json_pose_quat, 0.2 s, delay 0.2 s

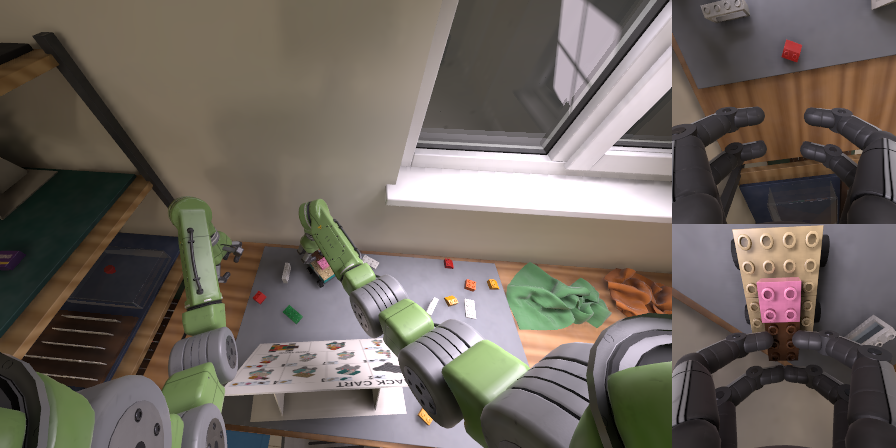R 591 48 85, 11 7 -99, -56 83 -1, 16, tips 18 -17 131, 18 16 131, -18 6 130, -18 -6 130. L 497 308 179, 0 0 -100, -95 33 0, 34, tips 19 25 131, 18 -25 131, -18 -24 130, -18 24 130. Base. Camera 110 -2 872, 61 -3 -79, -5 -100 0
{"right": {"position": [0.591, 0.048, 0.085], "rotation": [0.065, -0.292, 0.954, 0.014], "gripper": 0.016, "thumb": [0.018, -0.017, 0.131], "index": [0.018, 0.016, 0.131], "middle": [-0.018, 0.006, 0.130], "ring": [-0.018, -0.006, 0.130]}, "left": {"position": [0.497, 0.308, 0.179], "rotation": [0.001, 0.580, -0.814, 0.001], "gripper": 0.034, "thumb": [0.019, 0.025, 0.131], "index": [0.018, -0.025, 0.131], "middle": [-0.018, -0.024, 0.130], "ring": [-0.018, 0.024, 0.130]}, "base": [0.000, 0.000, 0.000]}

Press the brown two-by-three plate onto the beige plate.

{"right": {"position": [0.590, 0.047, 0.081], "gripper": 0.002, "thumb": [0.018, -0.013, 0.129], "index": [0.018, 0.010, 0.128], "middle": [-0.018, 0.003, 0.128], "ring": [-0.018, -0.003, 0.128]}, "left": {"position": [0.497, 0.307, 0.179]}}
